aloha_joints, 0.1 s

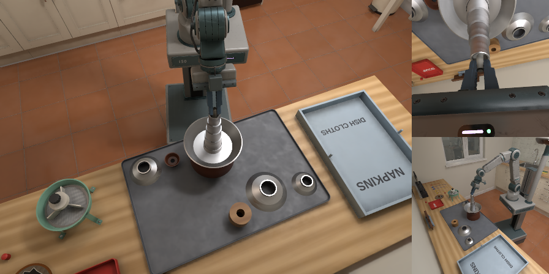R joints -14 12 -14 107 6 36 -5, 596 18 322, 43 2 -90, -3 100 0, 10. Torso joints 523. Camera 1014 -48 929, -48 5 -88, 9 100 0
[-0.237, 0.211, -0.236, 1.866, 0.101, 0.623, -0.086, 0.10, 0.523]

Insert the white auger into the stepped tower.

[-0.237, 0.211, -0.236, 1.868, 0.101, 0.620, -0.086, 0.37, 0.523]
